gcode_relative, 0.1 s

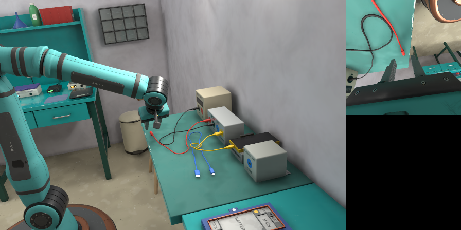R 530 65 60, -9 57 -82, -99 -15 0, 39. Camera 430 -987 529, 16 91 -38, 97 -22 -10

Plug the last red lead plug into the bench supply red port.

G91 G1 X-0.9 Y5.5 Z-8.1 A0.0 B0.0 C0.0 S30.3
